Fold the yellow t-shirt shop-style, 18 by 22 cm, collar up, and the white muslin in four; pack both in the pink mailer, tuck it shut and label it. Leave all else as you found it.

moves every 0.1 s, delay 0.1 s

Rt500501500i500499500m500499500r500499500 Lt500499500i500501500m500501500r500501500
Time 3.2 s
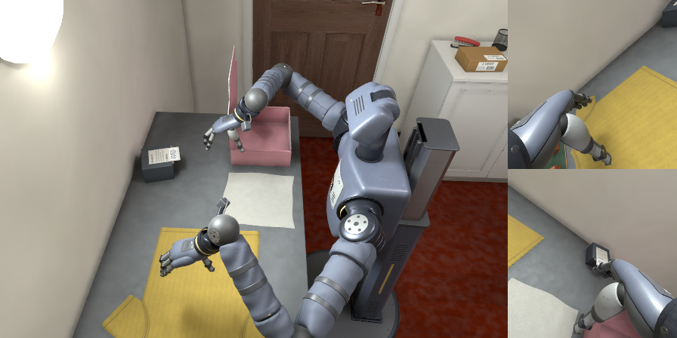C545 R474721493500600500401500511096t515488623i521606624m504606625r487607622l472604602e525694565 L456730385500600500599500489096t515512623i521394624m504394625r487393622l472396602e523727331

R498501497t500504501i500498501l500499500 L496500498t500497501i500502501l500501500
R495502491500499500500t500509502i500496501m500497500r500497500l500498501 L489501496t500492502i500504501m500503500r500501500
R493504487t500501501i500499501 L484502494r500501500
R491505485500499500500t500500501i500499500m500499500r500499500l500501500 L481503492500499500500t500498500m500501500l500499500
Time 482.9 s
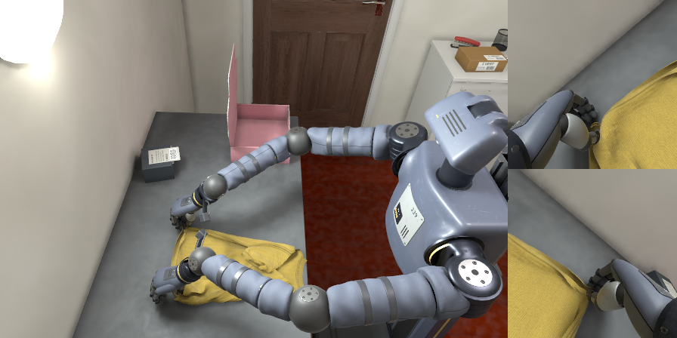C545 R441765443494600501400494504000t515545622i521557625m504554623r488552622l473554609e535707486 L439764385496600500600504496025t515475624i521435625m504435625r487435621l472433609e529696339

Lt500504500i500497500m500497500r500497500l500497500
L499497500
L498494499500500501500t500503500i500497500m500497500r500497500l500497500
R500500500 L497493499t500501500
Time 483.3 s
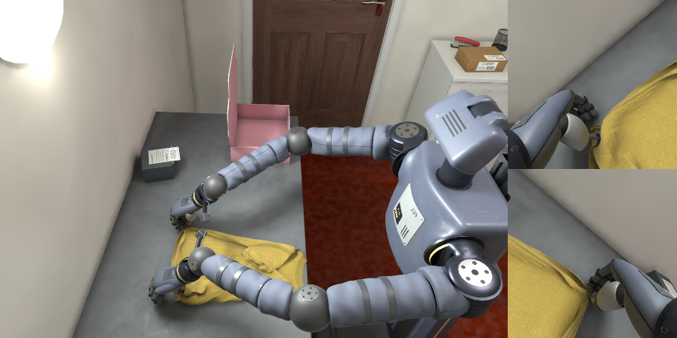C545 R441765443494600501400494504000t515545622i521557625m504554623r488552622l473554609e535707486 L438764385496600500600504496032t515479624i521432625m504432625r487431621l472429609e529696339

L498492498501500501500t500499500m500497500r500498500l500497500
L499492498t500498500
L499492497500500501500i500499500r500499500
L499492496500500502500
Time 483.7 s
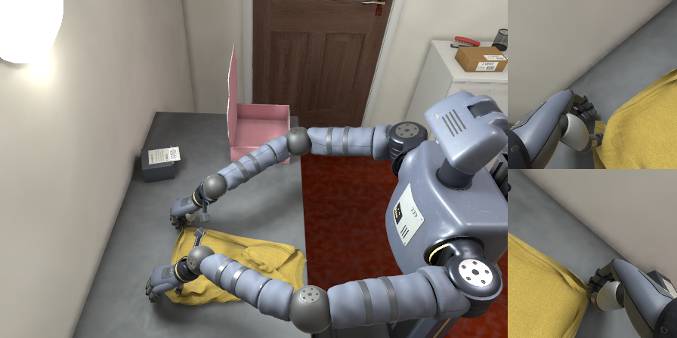C545 R441765443494600500400494504000t515545622i521557625m504554623r488552622l473554609e535707486 L437761384494600500600506496035t515479624i521429625m504429625r487429621l472426609e529694338

L499492494
L500492491500500501500
R500500500 L500492491
L499492489500500501500
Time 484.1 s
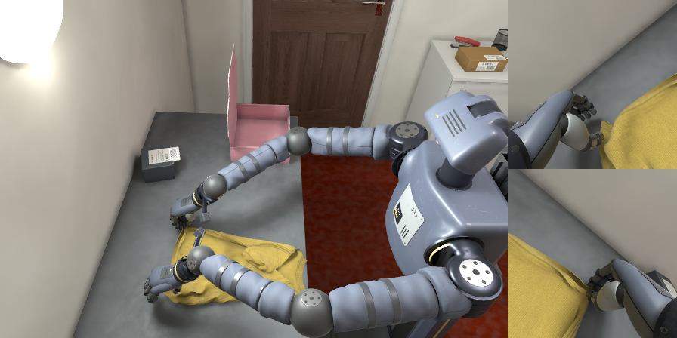C545 R441765443494600500400494504000t515545622i521557625m504554623r488552622l473554609e535707486 L437757382492600500600508496035t515478624i521429625m504428625r487428621l472426609e529692334

L500493489500500501500
L500494489500500501500
L500495491500500501500
L500497495
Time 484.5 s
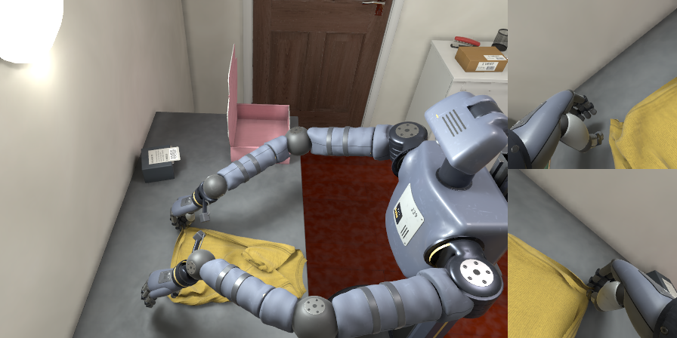C545 R441765443494600500400494504000t515545622i521557625m504554623r488552622l473554609e535707486 L437754377491600500599509496035t515478624i521429625m504428625r487428621l472426609e530690329

hold
hold
Li500499500
L500502502500500499500i500500501
L500505504500500498500i500499500l500501500
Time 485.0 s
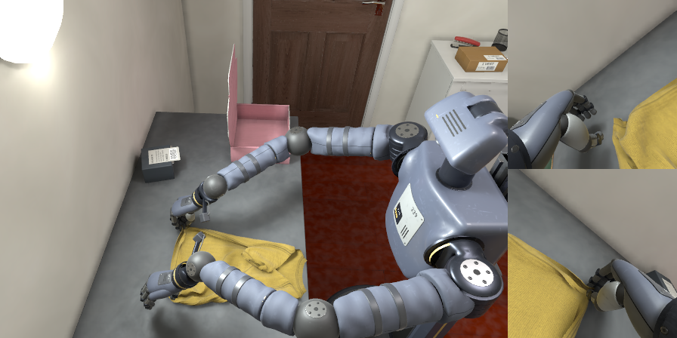C545 R441765443495600500400494504000t515545622i521557625m504554623r488552622l473554609e535707486 L437753376490600500599510496035t515478624i521428625m504428625r487428621l472426609e530690328

L501506506500500497500t500496500i500501500m500501500
L501507506500500497500t500500501m501500500r500501500
L501507506500500497500t500496500i500503500m500501500
L500508506500500497500t500501500i500501500
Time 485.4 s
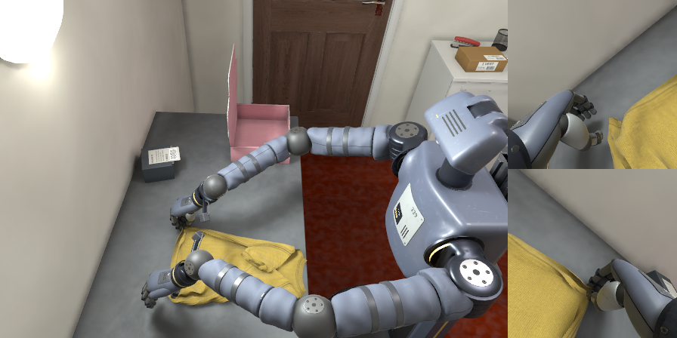C545 R441765443494600501400494504000t515545622i521557625m504554623r488552622l473554609e535707486 L437756378494600500600506496033t515476624i521429625m504429625r487428621l472427609e530692332

L500508505499500498500
L500508505499500497500
L500508504500500497500
L500509504500500498500
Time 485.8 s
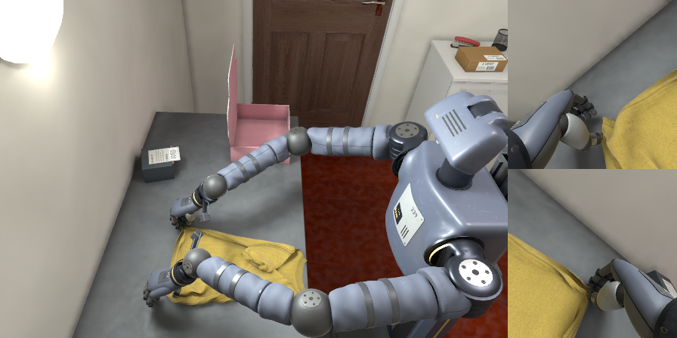C545 R441765443494600501400494504000t515545622i521557625m504554623r488552622l473554609e535707486 L437759380499600500600501496033t515477624i521430625m504429625r487429621l472427609e529694336

L500508503500500498500
L501508503500500498500
L501508502500500498500
L500507502500500498500
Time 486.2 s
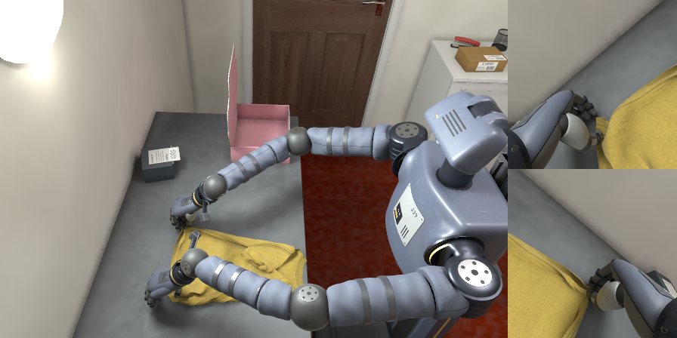C545 R441765443494600501400494504000t515545622i521557625m504554623r488552622l473554609e535707486 L438763382502600500600498496033t515477624i521430625m504429625r487429621l472427609e529697340

L500504502
hold
hold
hold
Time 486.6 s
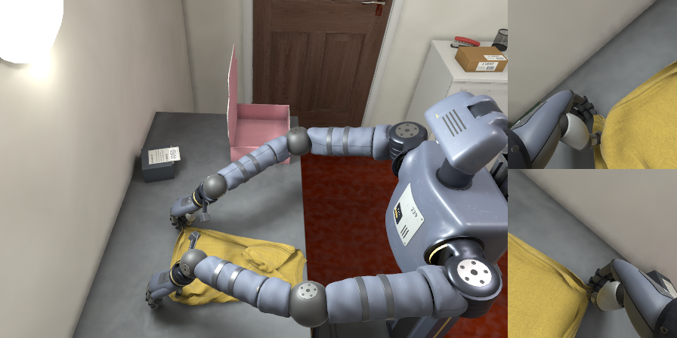C545 R441765443494600501400494504000t515545622i521557625m504554623r488552622l473554609e535707486 L438765382504600500600496496033t515477624i521430625m504429625r487429621l472427609e529698343

Lt500498500r500505500l500506500
Lt501492499i500503500m500502500
L500501499t501487497i500506499m500504499
Lt501483495i500509498m501505498r500503500l501502500
Lt501486496i500508498m501505499r500503500l501502500
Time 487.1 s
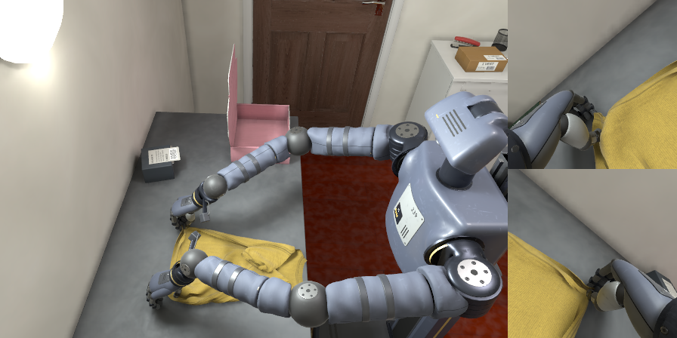C545 R441765443494600500400494504000t515545622i521557625m504554623r488552622l473554609e535707486 L438765382504600500600496496024t516470623i521432625m504431625r487434621l472432609e529698342

Lt501493498l500502500
Lt500501501i500501500r500503500l500503500
L500500500t499505502i500499501r500503500l500503500
L500501500t499507503i500498502
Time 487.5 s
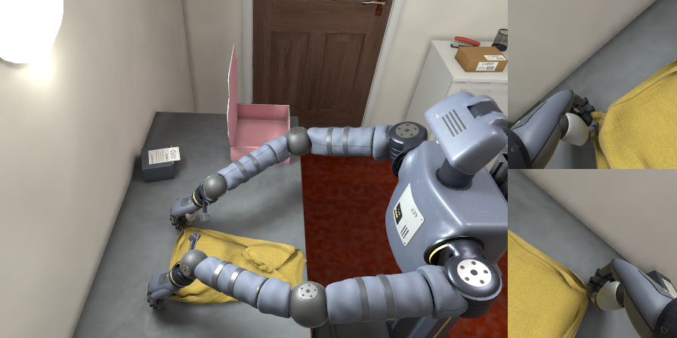C545 R441765443494600500400494504000t515545622i521557625m504554623r488552622l473554609e535707486 L438765382504600500600496496006t516459620i521440623m505436624r487437621l472435609e529698342

Lt499506502i500498501m499500501r500502500l500502500
Lt500505502
Lr500502500l500502500
Li500498501r500501500l500501500
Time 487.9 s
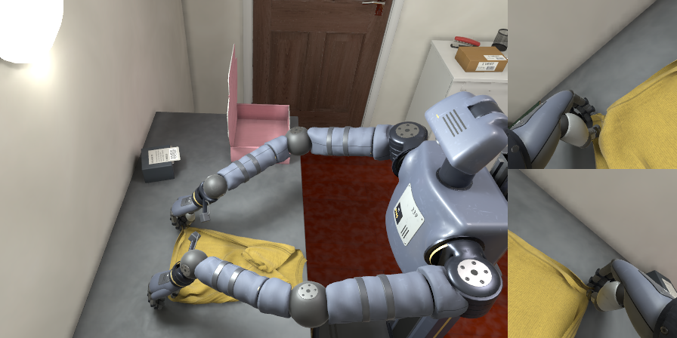C545 R441765443494600501400494504000t515545622i521557625m504554623r488552622l473554609e535707486 L438765382504600500600496496014t515466623i521438624m504436625r487440621l472438609e529698342

Lt500504501i500498501m500499501r500497500l500497500
Lr500495500l500495500
Lt500504501
Lt500499500i500499500m500501500r500503500l500503500
Lt501493498i500503499m500502499l500505500
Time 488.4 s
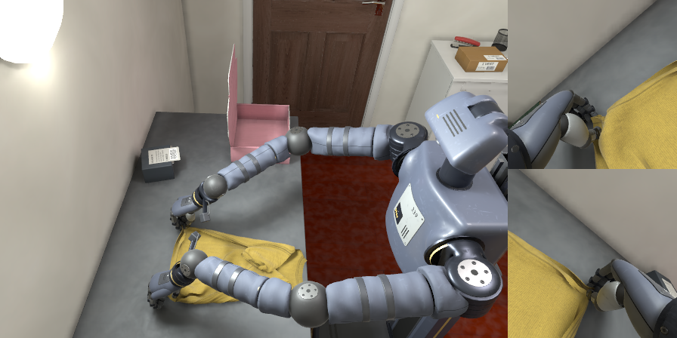C545 R441765443494600501400494504000t515545622i521557625m504554623r488552622l473554609e535707486 L438765382504600500600496496017t515469624i521437625m504436625r487436621l472434609e529698342

Lt501488497i500505499m500503499
L501501500t501488497i500506499
Lt501489496i500505498m500503499r500501500
Lt501492497i500505498m500503499r500502500l500501500
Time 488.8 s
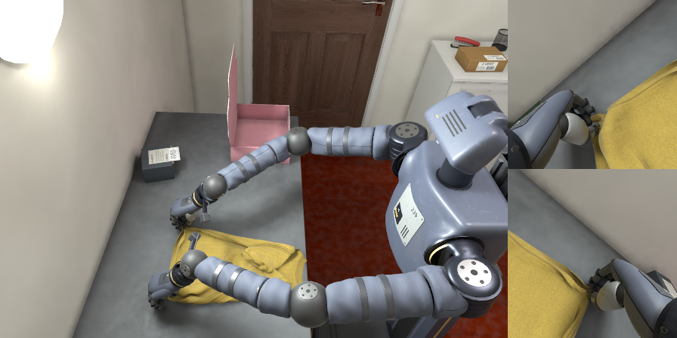C545 R441765443494600500400494504000t515545622i521557625m504554623r488552622l473554609e535707486 L438765382504600500600496496004t516459621i521442624m504439624r487441621l472439609e529698342

L500501500t501493497m500503499l500502500
hold
Li499505499r500501500
hold
L500501500t500493498m500501500r500501500
Li500506498l500501500
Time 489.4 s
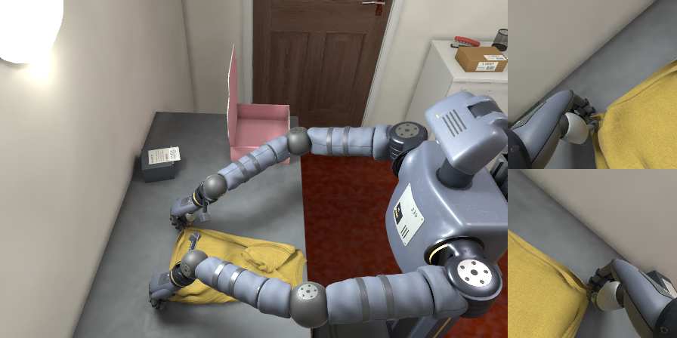C545 R441765443494600500400494504000t515545622i521557625m504554623r488552622l473554609e535707486 L438766382504600500600496496000t516456621i520442624m504442623r487443621l472441609e529698342

Lt501492497r500501500
Lt501492497i500507498m500501500r500502500l500502500
hold
hold
Lt501491497m500501500
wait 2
Li499508498m500501500r500501500l500501500
L500501500t501491496
hold
Lt501490496i500509497m500501500l500501500
Lr500501500
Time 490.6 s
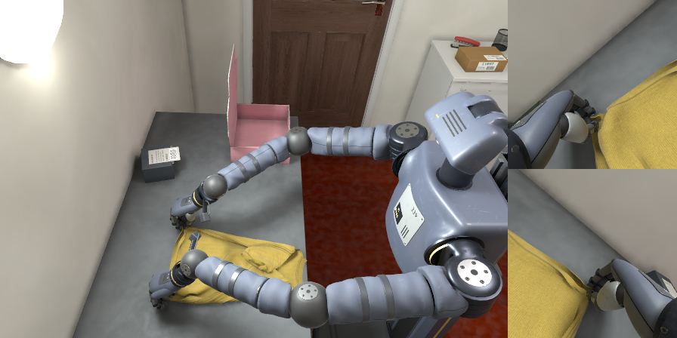C545 R441765443494600500400494504000t515545622i521557625m504554623r488552622l473554609e535707486 L438765382504600500600496496000t516456622i521443625m504446623r487446621l472444609e529698342

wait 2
R500500500499500500500 L500499498m500501500
R500500500498500500500 L500496496500500501500
R500500501498500500500 L500493495500500502500t501490496
R500500500498500500500 L500493494500500503500l500501500
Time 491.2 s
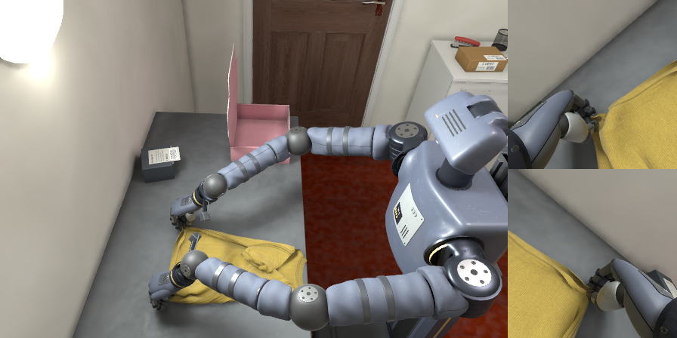C545 R441765443495600499400495504000t515545622i521557625m504554623r488552622l473554609e535707487 L438764381503600500600497496000t515456622i521442625m504447623r487447621l472445609e529698341

R500500500498500500500 L499495493
R500500501498500500500 L499497491500500501500t502490496
R500500501497500500500 L499498489501500501500
R500500500497500500500 L499498488502500502500i499510497
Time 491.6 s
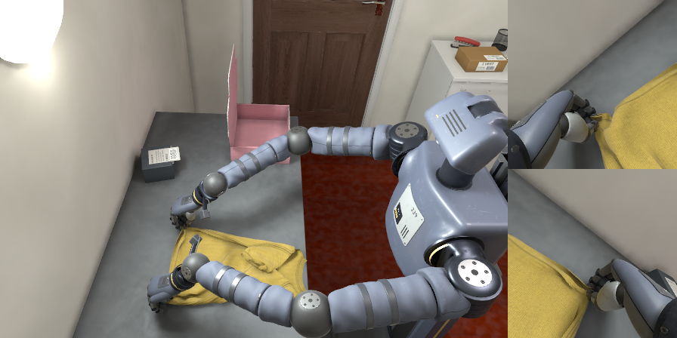C545 R441765443495600495400495505000t515545622i521557625m504554623r488552622l473554609e536707488 L438762378500600500600500496000t515455622i521442625m504447623r487447621l472446609e529696336

R500500500498500500500 L499498488503500501500r500501500
R500500501498500500500 L499498489503500501500
R500500501497500501500 L499498493503500501500t502489496m500501500
R500500501497500501500 L500496497503500501500
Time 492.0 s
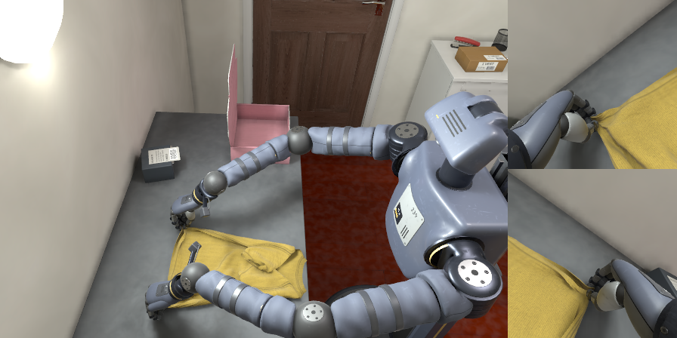C545 R441765443495600492400495505000t515545622i521557625m504554623r488552622l473554609e536708489 L437762373498600504600503496000t515456622i521443625m504447623r487448621l472446609e530696330

R501500501498500500500 L500492499502500501500
R501499500498499500500 L500489500502500501500i500511496r500501500l500501500
R500499499497499500500 L501489502503500501500t502489495
R500500500497500500500 L501490502504500500500
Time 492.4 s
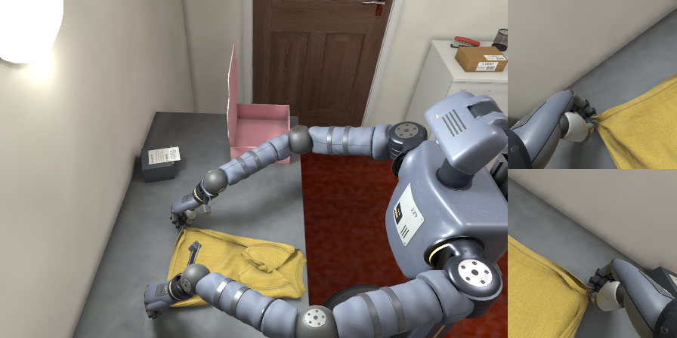C545 R441765443494599488400495504000t515545622i521557625m504554623r488552622l473554609e537708490 L437758373496600508600504496000t515455622i521442625m504447623r487448621l472446609e531695327

R500500501498500500500 L500491504503500500500
R500500501498500500500 L500492506503500500500
R500500501498500500500 L500494509503501500500
R500500500498500500500 L500495510503500500500
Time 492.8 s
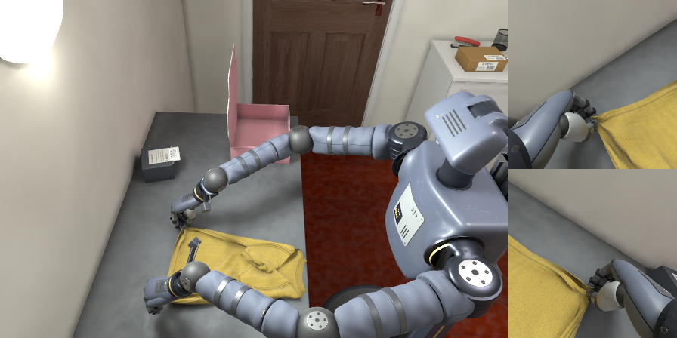C545 R441765443494599484400495504000t515545622i521557625m504554623r488552622l473554609e537709491 L437754375496599513600504496000t515455622i522442625m504447623r487449621l472447609e531694326

L501496512503500500500e499496504
L501497512503500500500
L501499511503500500500
L501502510503500500500
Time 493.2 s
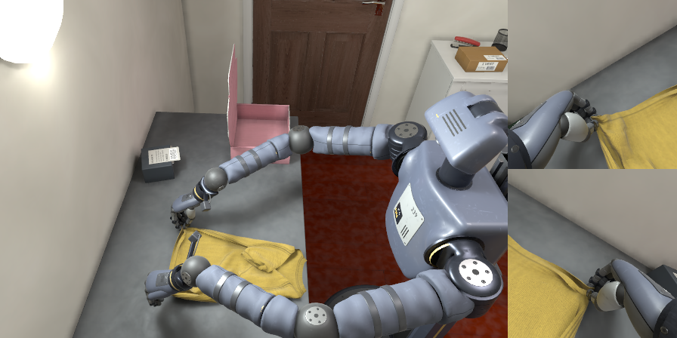C545 R441765443494598483400495504000t515545622i521557625m504554623r488552622l473554609e538709491 L437753380496598517600505496000t515455622i522442625m504447623r487449621l472447609e531693327

L500503509503500500500
L500504509503500500500m501501500
L501505510503501500500
L501506509
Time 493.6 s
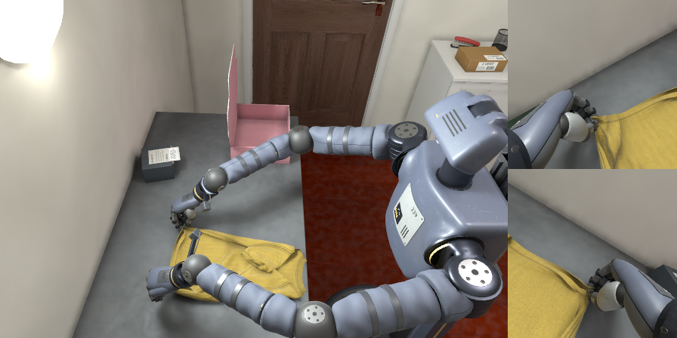C545 R441765443494598483400495504000t515545622i521557625m504554623r488552622l473554609e538709491 L437754385496598522600505496000t515455622i522442625m504447624r487449621l472447609e530695329

L501506508502500500500
L501506507
L501506507501500500500
L500506506501500500500
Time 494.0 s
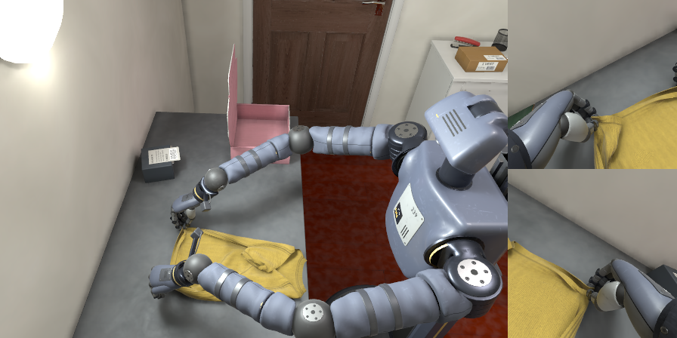C545 R441765443494598483400495504000t515545622i521557625m504554623r488552622l473554609e538709491 L438757388496597524600505496000t515455622i522442625m505447624r487449621l472447609e530697331

L500507505
L500508505501500500500
L500507505
L501507504
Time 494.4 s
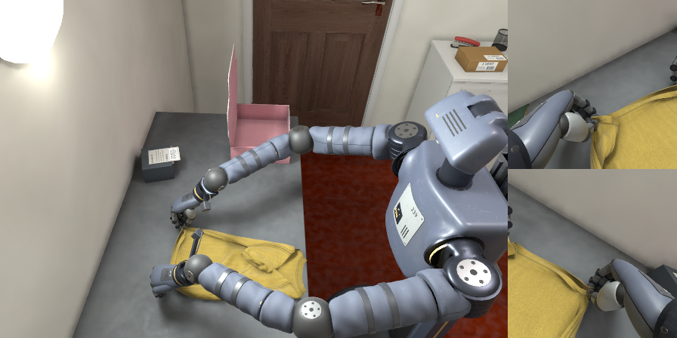C545 R441765443494598483400495504000t515545622i521557625m504554623r488552622l473554609e538709491 L438760391497597525600505496000t515455622i522442625m505447624r487449621l472447609e530699334

L501508503
L500508503
hold
L500501501
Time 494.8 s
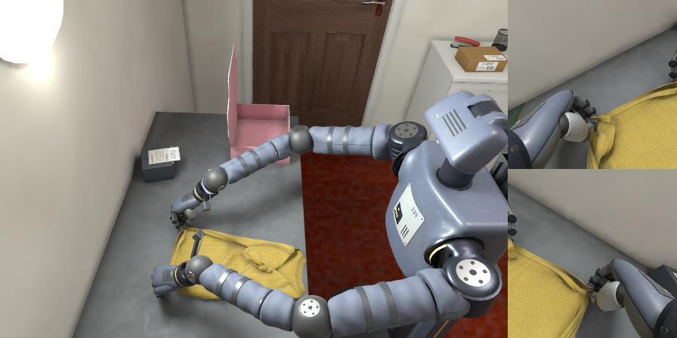C545 R441765443494598483400495504000t515545622i521557625m504554623r488552622l473554609e538709491 L438763392497597525600505496000t515455622i522442625m505447624r487449621l472447609e530701336

hold
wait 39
L500497497
R500500501499500500500 L500494494
R500499501498500500500 L500492492
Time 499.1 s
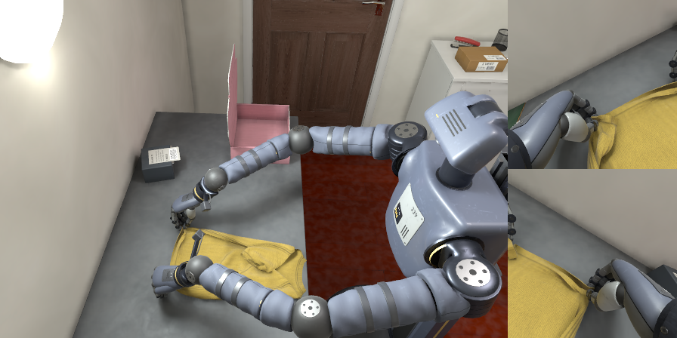C545 R441765443494598483400495504000t515545622i521557625m504554623r488552622l473554609e538709491 L438763391496597525600505496000t515455622i522442625m505447624r487449621l472447609e530701336

L500493493
R500500500498500500500 L500493494
L500492495
R501500501498500501500 L499491495
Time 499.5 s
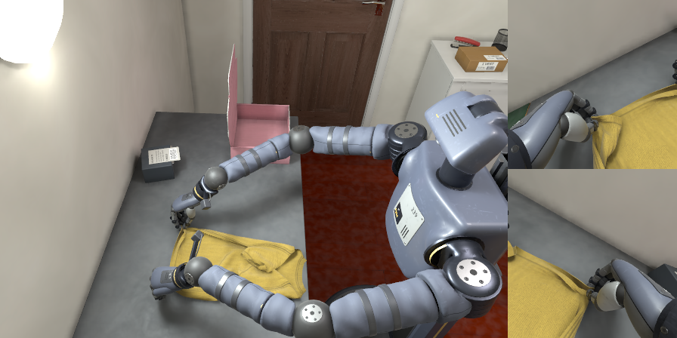C545 R441765443494598480400495505000t515545622i521557625m504554623r488552622l473554609e538709492 L438759389496597526600505496000t515455622i522442625m505447624r487449621l472447609e530700332

R501500500498500501500 L500491496
R500500500498500500500 L500490499e500493497
R500500500498500500500 L500489500e499491498
R500500500498500500500t502506498i500494498m500501500 L500488501
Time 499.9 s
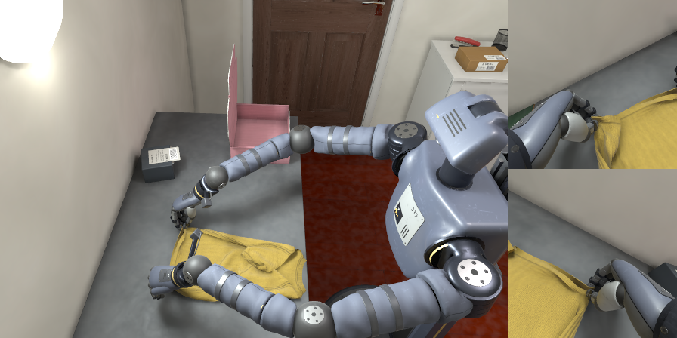C545 R441764443494597477400495505000t515545622i521557625m504554623r488552622l473554609e539710492 L437755387496597525600505496000t515455622i522442625m505447624r487449621l472447609e530697330

R500500500498500500500t501503500i500495499m500502501 L500487502501500500500
R500500500498500500500t501501500i500496499 L500487503
L500489504501500499500
R500500501499499500500t501503499r500499500l500499500 L500493505
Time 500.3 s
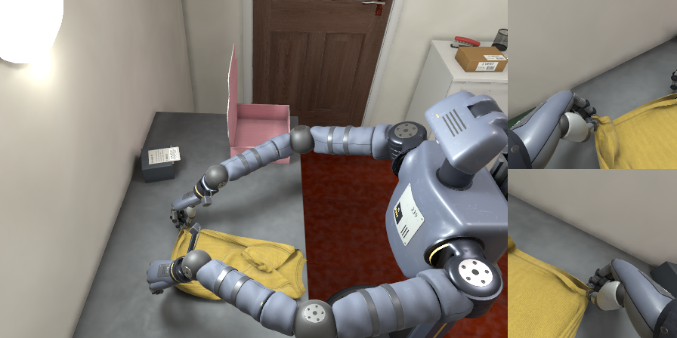C545 R441764443494596475400495505000t515544623i521557625m504556624r488552622l473554609e539710493 L438750388496596526600505496000t515455622i522442625m505447624r487449621l472447609e530694330

R500500501498499500500t501503499i500495499m500499500 L501497505501500500500
L501500507502500500500
L500501509502500500500
L501502512502500500500
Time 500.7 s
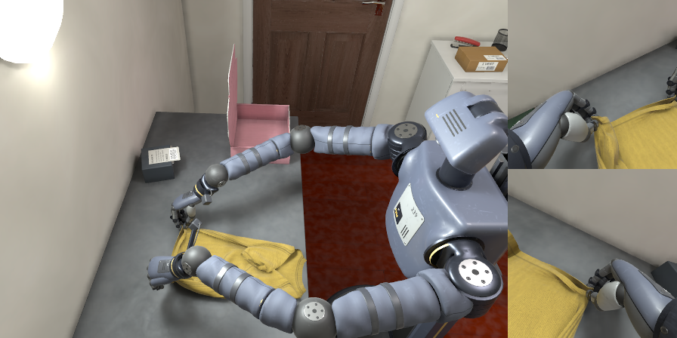C545 R441764443494596473400495504000t515544623i521556626m504555624r488551622l473553609e539711493 L438749391497596529600504496000t515455622i522442625m505447624r487449621l472447609e530694331

L501503513502500500500
L501504513502500500500
L500504513
L500504512501500500500
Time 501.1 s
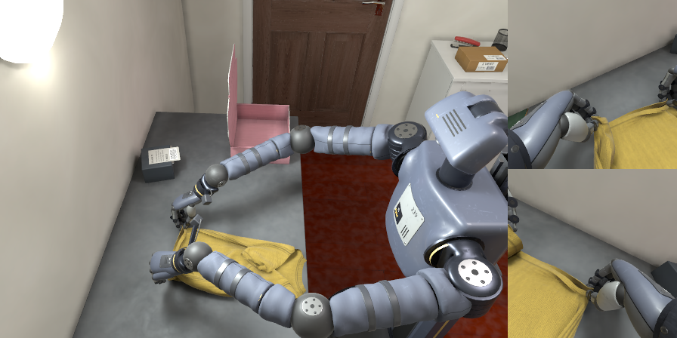C545 R441764443494596473400495504000t515544623i522556626m504555624r488551622l473553609e539711493 L438750397497595531600504496000t515455622i522442625m505447624r487449621l472447609e530695334

L501504511501500500500
L501506510501500500500
L500507509501500500500
L500509509501500500500
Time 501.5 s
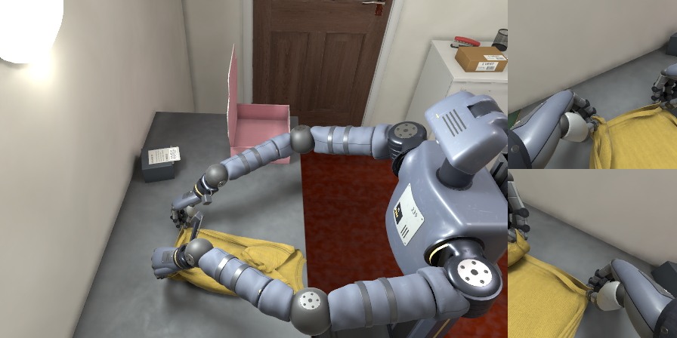C545 R441764443494596473400495504000t515544623i522556626m504555624r488551622l473553609e539711493 L438752402497595533600504496000t515455622i522442625m505447624r487449621l472447609e529697338

L501510509
L501510508501500500500
L500510506
L500510504
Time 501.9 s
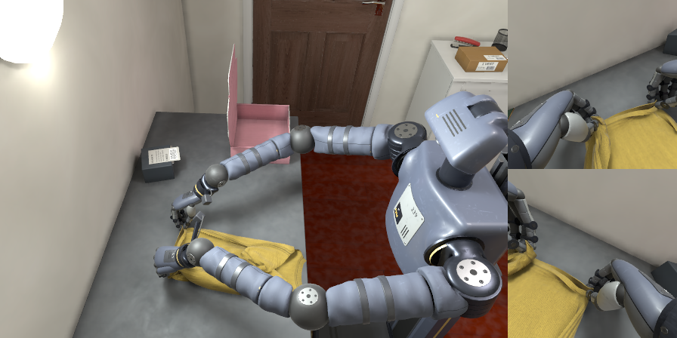C545 R441764443494596473400495504000t515544623i522556626m504555624r488551622l473553609e539711493 L438757405497594534600504496000t515455622i522442625m505447624r487449621l472447609e529700342

L500510501e501502503
L500509498499500501500
L500508494498500501500
L500507492498500500500
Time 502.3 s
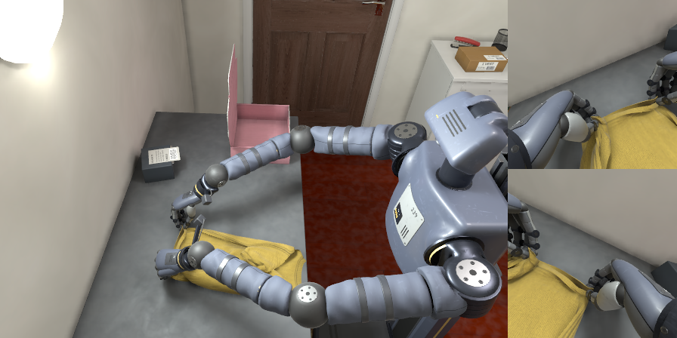C545 R441764443494596473400495504000t515544623i522556626m504555624r488551622l473553609e539711493 L438761405497594533600505496000t515455622i522442625m505447624r487449621l472447609e529701344

L500505491498500500500
L500503491497500500500
L499502491497500500500
L499501491498500500500
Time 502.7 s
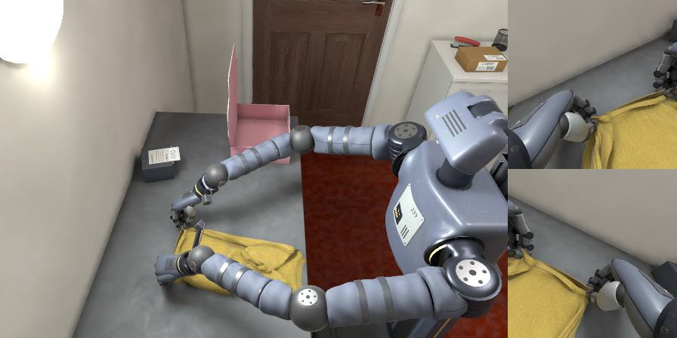C545 R441764443494596473400495504000t515544623i522556626m504555624r488551622l473553609e539711493 L438763401497596529600505496000t515455622i522442625m505447624r487449621l472447609e530702342

L500501491498500500500
L500500491498500500500
L499500491498500500500
L499500490497500500500
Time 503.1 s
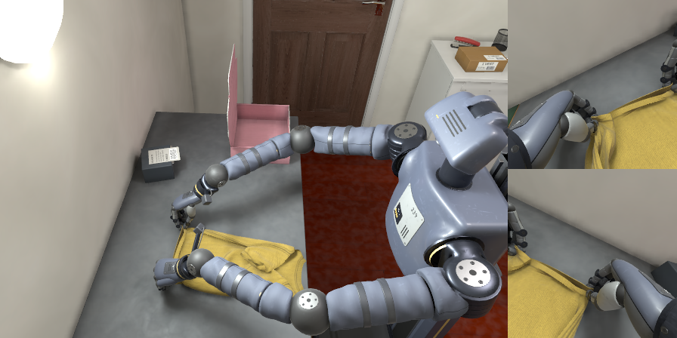C545 R441764443494596473400495504000t515544623i522556626m504555624r488551622l473553609e539711493 L438763397497596527600505496000t515455622i522442625m505447624r487449621l472447609e530701340

L500500491
L500500495499500500500
hold
hold
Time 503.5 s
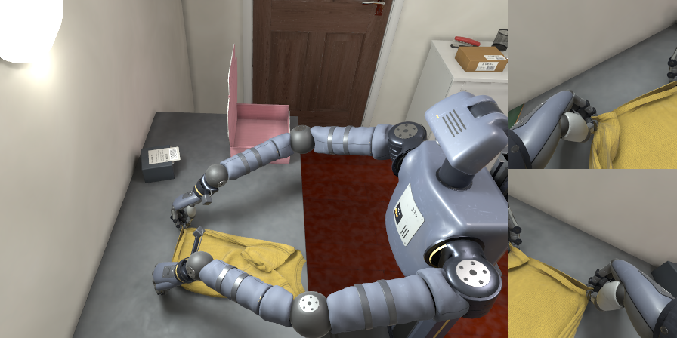C545 R441764443494596473400495504000t515544623i522556626m504555624r488551622l473553609e539711493 L438763394497597524600504496000t515455622i522442625m505447624r487449621l472447609e530701338

hold
hold
L500499495
R500499500 L499497490
L499496487
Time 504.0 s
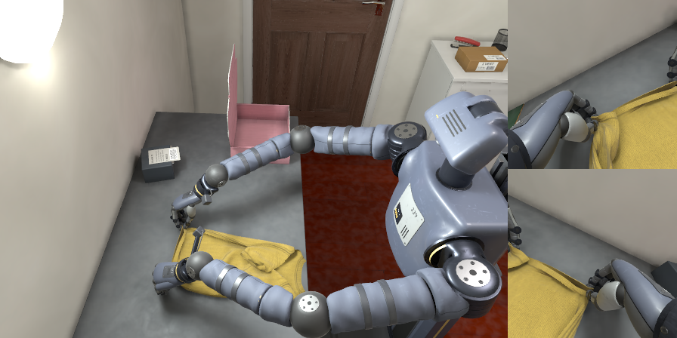C545 R441764443494596473400495504000t515544623i522556626m504555624r488551621l473553609e539711493 L438763394497597524600504495000t515455622i522442625m505447624r487449621l472447609e530701338

L499497486
R500499500t501504499 L499497486
R500498500e499496501 L499498485e501495489
Rt501505498i499495498 L499498485
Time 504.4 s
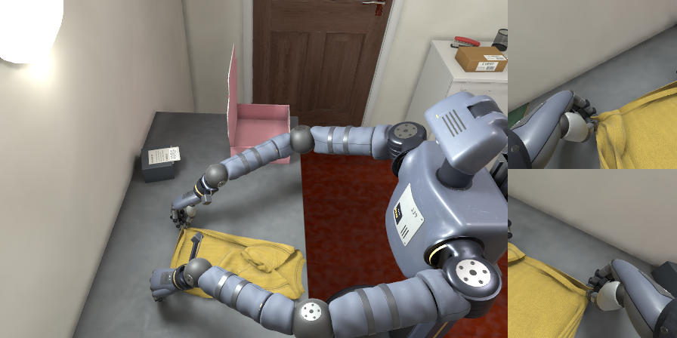C545 R441764443494596473400495504000t515544623i522556626m504555624r488551622l473553609e539711493 L437762388497597524600504496000t515455622i522442625m505447624r487449621l472447609e530700333

Rm500499500 L499499485
Rt501506498 L499499485
L500500485
Ri500494498 L500501485
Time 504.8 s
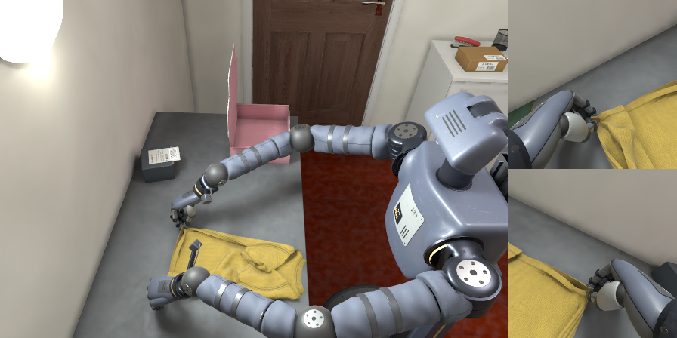C545 R441764443494596473400495504000t515544623i521556625m504554624r488551622l473553609e539710494 L437762381497597524600504496000t515455622i522442625m505447624r487449621l472447609e531699329

Rt502506498 L500502485
Rt502507498l500499500 L499503485
Ri499493498m500499500 L500503487
Rt501508497 L500504487
